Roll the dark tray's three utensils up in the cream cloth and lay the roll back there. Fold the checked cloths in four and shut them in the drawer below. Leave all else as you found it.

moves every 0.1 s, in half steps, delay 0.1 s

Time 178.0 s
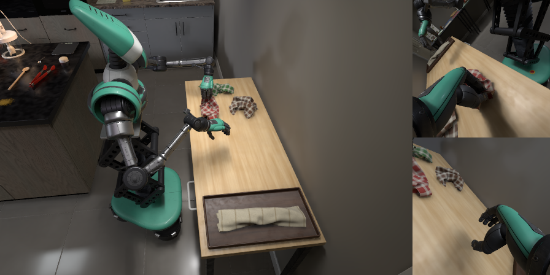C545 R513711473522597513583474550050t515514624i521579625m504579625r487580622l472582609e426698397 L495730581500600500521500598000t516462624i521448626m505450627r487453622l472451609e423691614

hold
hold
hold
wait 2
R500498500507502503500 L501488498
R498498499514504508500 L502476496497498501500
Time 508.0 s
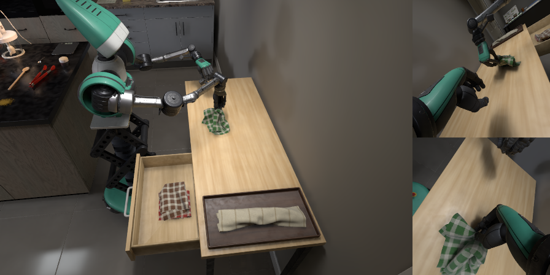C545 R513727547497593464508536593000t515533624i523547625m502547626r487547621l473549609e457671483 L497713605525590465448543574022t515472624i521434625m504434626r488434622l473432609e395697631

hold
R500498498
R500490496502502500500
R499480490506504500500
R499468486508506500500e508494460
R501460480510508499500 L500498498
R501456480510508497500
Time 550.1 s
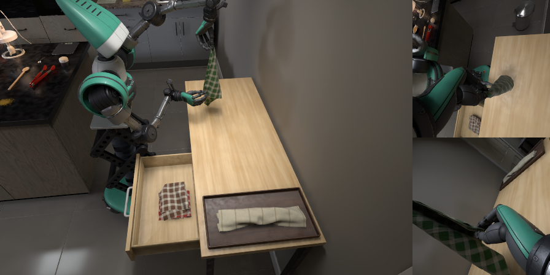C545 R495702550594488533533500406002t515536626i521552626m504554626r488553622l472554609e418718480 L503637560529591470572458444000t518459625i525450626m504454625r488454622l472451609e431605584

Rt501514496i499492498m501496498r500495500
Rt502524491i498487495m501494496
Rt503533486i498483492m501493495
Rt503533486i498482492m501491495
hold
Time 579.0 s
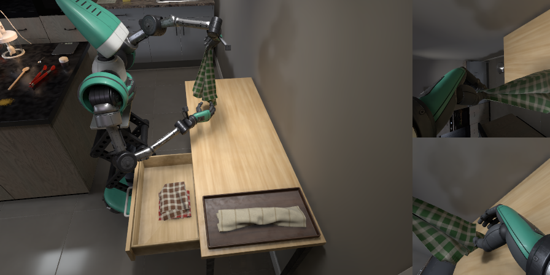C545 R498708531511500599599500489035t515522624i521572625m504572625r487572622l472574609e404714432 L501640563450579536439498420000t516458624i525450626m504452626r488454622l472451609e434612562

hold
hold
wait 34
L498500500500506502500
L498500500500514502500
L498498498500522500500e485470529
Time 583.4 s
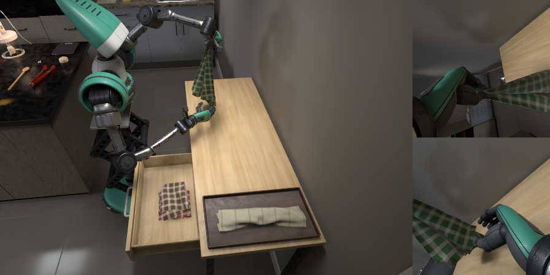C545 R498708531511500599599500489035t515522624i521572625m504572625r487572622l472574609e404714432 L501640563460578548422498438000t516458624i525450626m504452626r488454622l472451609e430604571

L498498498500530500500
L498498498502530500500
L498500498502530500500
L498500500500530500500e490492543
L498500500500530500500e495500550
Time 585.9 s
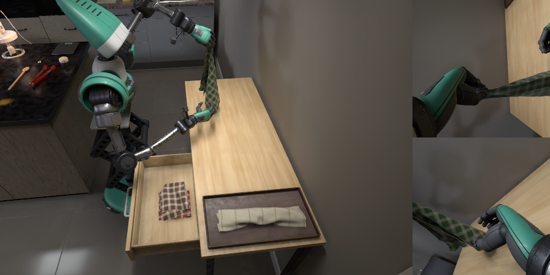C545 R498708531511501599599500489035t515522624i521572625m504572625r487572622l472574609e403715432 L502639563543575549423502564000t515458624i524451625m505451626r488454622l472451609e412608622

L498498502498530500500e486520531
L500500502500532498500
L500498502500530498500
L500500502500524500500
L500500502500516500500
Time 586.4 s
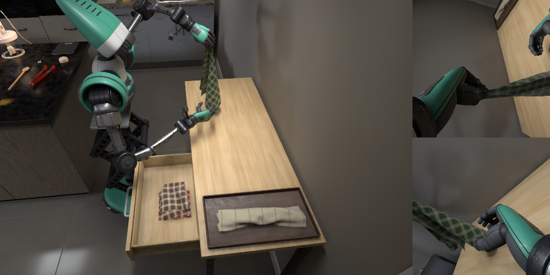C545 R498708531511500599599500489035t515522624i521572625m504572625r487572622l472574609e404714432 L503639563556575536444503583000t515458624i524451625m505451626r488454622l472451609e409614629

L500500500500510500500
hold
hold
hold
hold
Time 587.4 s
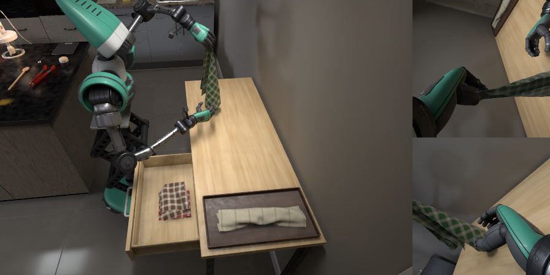C545 R498708531511500599599500489035t515522624i521572625m504572625r487572622l472574609e404714432 L503639563559575531450503587000t515458624i524451625m505451626r488454622l472451609e409616631

hold
hold
hold
hold
hold
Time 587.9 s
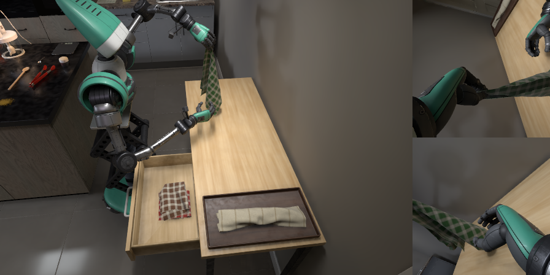C545 R498708531511500599599500489035t515522624i521572625m504572625r487572622l472574609e404714432 L503639563559575531450503587000t515458624i524451625m505451626r488454622l472451609e409616631

hold
hold
hold
hold
hold
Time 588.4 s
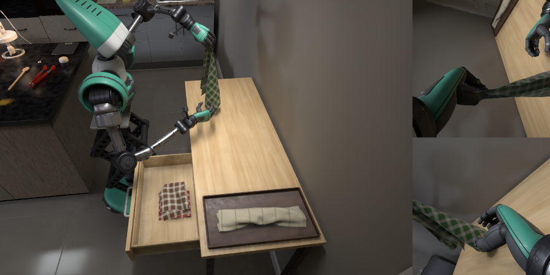C545 R498708531511500599599500489035t515522624i521572625m504572625r487572622l472574609e404714432 L503639563559575531450503587000t515458624i524451625m505451626r488454622l472451609e409616631

hold
hold
hold
hold
hold
hold
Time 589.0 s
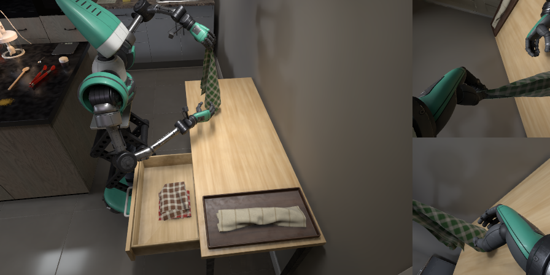C545 R498708531511500599599500489035t515522624i521572625m504572625r487572622l472574609e404714432 L503639563559575531450503587000t515458624i524451625m505451626r488454622l472451609e409616631

hold
hold
hold
hold
hold
hold
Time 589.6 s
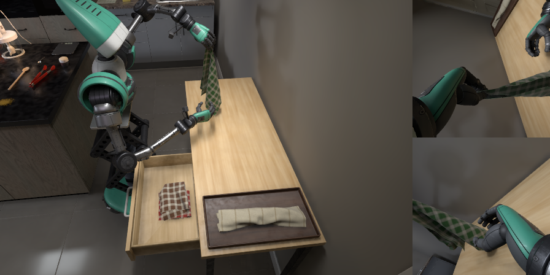C545 R498708531511500599599500489035t515522624i521572625m504572625r487572622l472574609e404714432 L503639563559575531450503587000t515458624i524451625m505451626r488454622l472451609e409616631

hold
Re506494492
Re511490485
Re513488485
Re511488487
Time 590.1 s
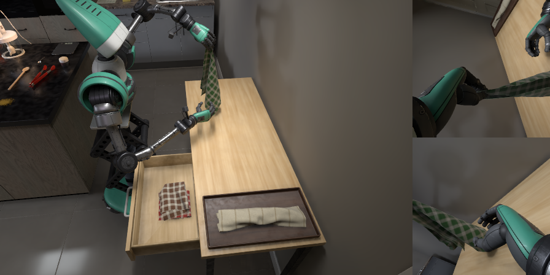C545 R498708531512501599599500488035t515522624i521572625m504572625r487572622l472574609e405713431 L503639563559575531450503587000t515458624i524451625m505451626r488454622l472451609e409616631

Re509488490
Re509490490
hold
Re508494492
Re508492492
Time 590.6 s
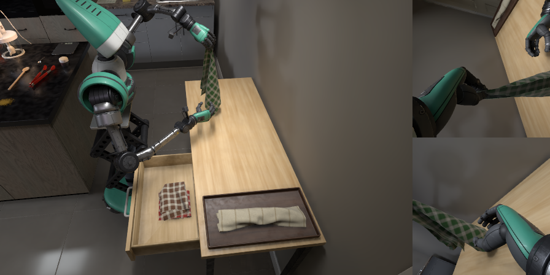C545 R498708531511501599599500489035t515522624i521572625m504572625r487572622l472574609e407711428 L503639563559575531450503587000t515458624i524451625m505451626r488454622l472451609e409616631

Re508492492
Re508492494
Re508492494
Re508492494
R498500500500502500500t500503500i500497500m500497500r500496500l500497500e506494494
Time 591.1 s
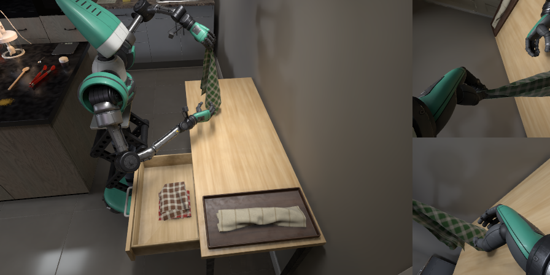C545 R498708531511501599599500489035t515522624i521572625m504572625r487572622l472574609e409709426 L503639563559575531450503587000t515458624i524451625m505451626r488454622l472451609e409616631

R490502505500506500500i500499500m500499500l500495500e494504500
R480502509500512500500t501511498i500494499m500497499e476516509
R471504516500518500500t500501500i500499500m500499500e461528524 L498498500
R465504520500524500500t501508498i500495499m500497499
R465504526500526500500t499497501i500500501m500499501
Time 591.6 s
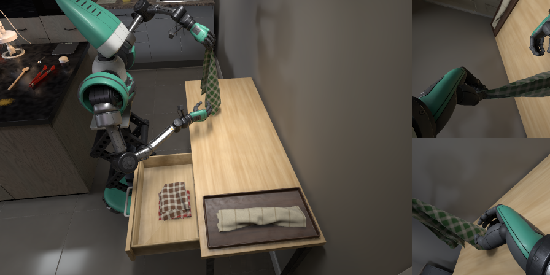C545 R494709533521501598598500479025t515528624i521568625m504569625r488568622l472570609e406711428 L503639563559575531450503587000t515458624i524451625m505451626r488454622l472451609e409616631

R469504530500526500500t500502500i500498500m500499500
R476504533498526500500t500508498i500496499m500498499
R480502535498526500500t500498501i500501500m500499500
R484500539500524500500e462528578
R488500543500524500500i500503501e468522580
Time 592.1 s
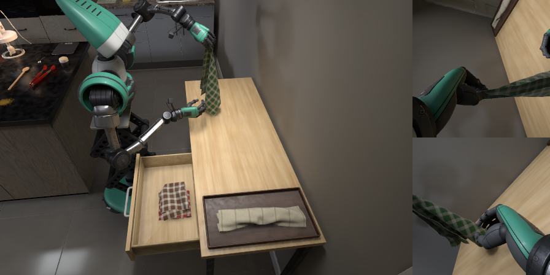C545 R488710541543502590590500457020t515532624i521565625m504567625r488568622l472570609e391721443 L503639563559575531450503587000t515458624i524451625m505451626r488454622l472451609e409616631

R490500549498522500500t500497500
R491500551498520502500
R494500544498516502500
R498500532500512500500
R499500516500506500500
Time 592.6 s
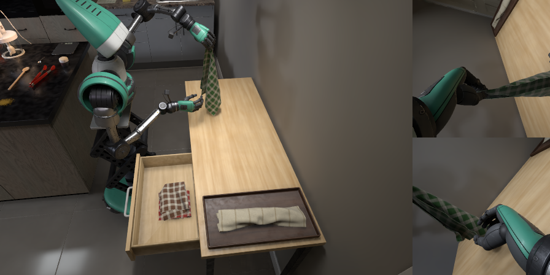C545 R486710552558503581581500441026t515527624i521567626m504567625r488568622l472570609e385725463 L503639564559575531450503587000t515458624i524451625m505451626r488454622l472451609e409616631

hold
hold
hold
R504498506
R511500511
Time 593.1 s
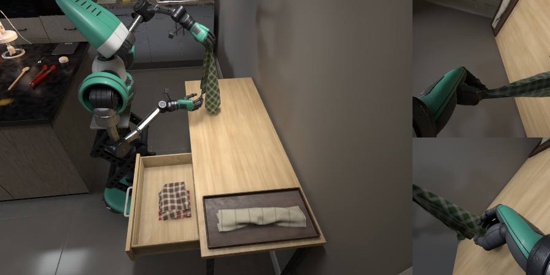C545 R486710553560503580580500440026t515527624i521567626m504567625r488568622l472570609e384725467 L503639563559575531450503587000t515458624i524451625m505451626r488454622l472451609e409616631

R517500519
R521500521
R523500523
R521500523
R517500519
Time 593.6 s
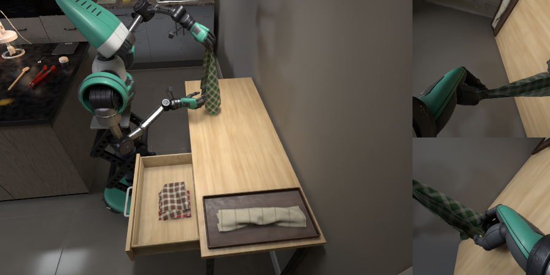C545 R491710558560503580580500440026t515527624i521567626m504567625r488568622l472570609e388725472 L503639563559575531450503587000t515458624i524451625m505451626r488454622l472451609e409616631

R511500513
R506500506
hold
hold
hold
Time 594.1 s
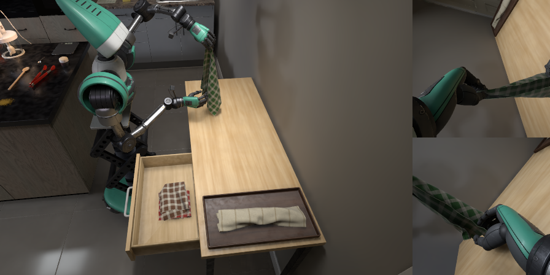C545 R493710561560503580580500440026t515527624i521567626m504567625r488568622l472570609e390725475 L503639563559575531450503587000t515458624i524451625m505451626r488454622l472451609e409616631

hold
hold
hold
hold
hold
hold
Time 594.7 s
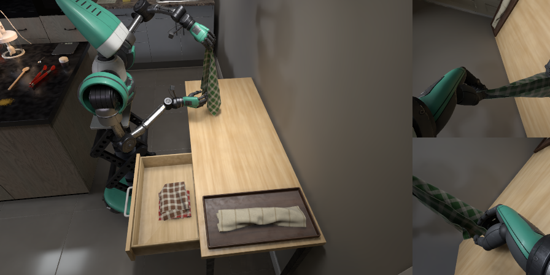C545 R493710561560503580580500440026t515527624i521567626m504567625r488568622l472570609e390725475 L503639563559575531450503587000t515458624i524451625m505451626r488454622l472451609e409616631

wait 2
Ri500499500r500499500l500499500
Rt500504500i500494500m500495500r500494500l500495500
hold
Rt500504500i500494500m500495500r500494500l500495500
Rt500504500i500494500m500495500r500494500l500495500
Ri500494500m500495500r500494500l500495500
Rt500504500i500494500m500495500r500494500l500495500
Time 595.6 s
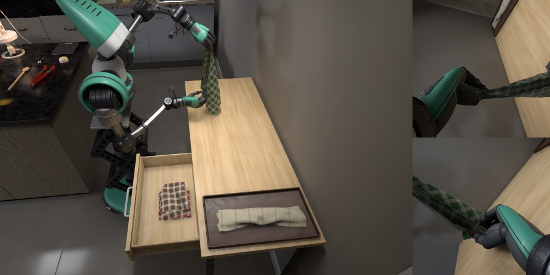C545 R493710561560503580580500440015t515531624i521560626m504562625r487561622l472563609e390725475 L503639563559575531450503587000t515458624i524451625m505451626r488454622l472451609e409616631

Rt500504500i500494500m500495500r500494499l501494500
Rt500504500i500494500m500495500r500494499l501494500
Rt500504500i500493499m500495500r500494500l500494500
Rt500504500i500493498m500495500r500495500l500495500
Rt500504500m500495500r500495500l500495500
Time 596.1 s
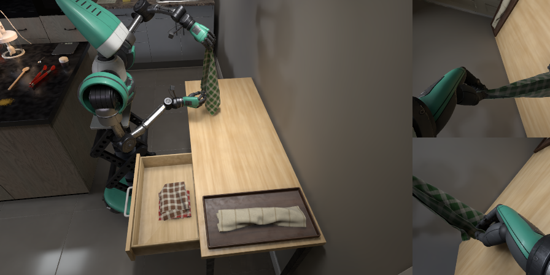C545 R493710561560503580580500440001t515537624i521551626m504554626r487552621l473555609e390725475 L503639563559575531450503587000t515458624i524451625m505451626r488454622l472451609e409616631

Rt500506500m500494500l500496500
Rt500507500
Ri499498499m500499499
Rt501514495i498492497m500496497
Rt502524490i498487495m501493496
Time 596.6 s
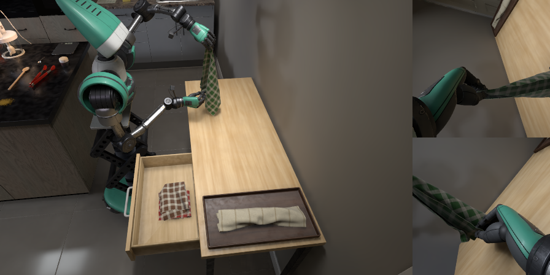C545 R493710561560503580580500440000t515538626i522551626m504549626r487547621l472549609e390725475 L503639563559575531450503587000t515458624i524451625m505451626r488454622l472451609e409616631

Rt503529486i498482492m501491495
Rm501491496
hold
hold
hold
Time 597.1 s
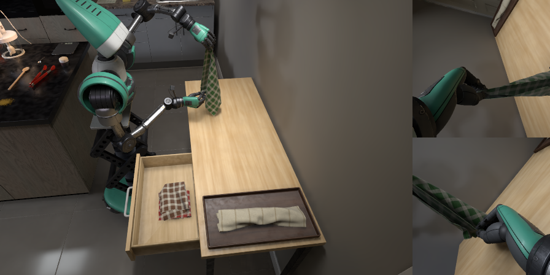C545 R493710561560503580580500440000t514541625i520551626m503548625r487547621l472549609e390725475 L503639563559575531450503587000t515458624i524451625m505451626r488454622l472451609e409616631

hold
R501498488496498502500 L500498500498496502500
R505494472492498504500e506502470 L502498500494492504500
R508492456488496507500e514502451 L504500500490486509500
R509488445486494509500e527500435 L506500500489484511500
R509486441487494511500e532496428 L506500500489482511500
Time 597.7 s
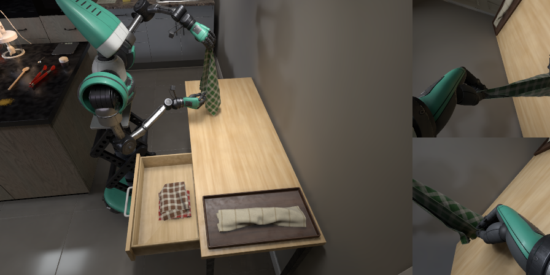C545 R494710556558509581581499442000t514541625i520551626m502547625r487547621l472549609e392725470 L503639564555578531446505584000t515458624i524451625m505451626r488454622l472451609e410615630

R509486443487494511500e532490430 L506502500489482511500
R509484445487492511500 L506502502487482511500
R511482447485492511500 L504502502487482513500
R511484449485494511500 L504502502487482513500
R511484449484494509500 L504502502487482511500
